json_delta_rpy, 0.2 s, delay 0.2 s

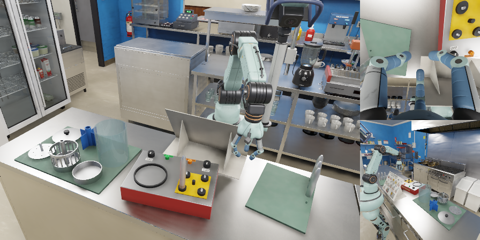R 484 189 262, 0 0 -100, -45 -89 0, 40, tips 0 -28 146, 24 13 146, -24 15 146. Base. Camera 1302 254 852, -80 -33 -50, -40 91 3

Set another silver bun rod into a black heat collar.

{"arm": {"position": {"x": -22.4, "y": 39.8, "z": -8.8}, "rotation": {"roll": 0.1, "pitch": -0.4, "yaw": 3.6}}}
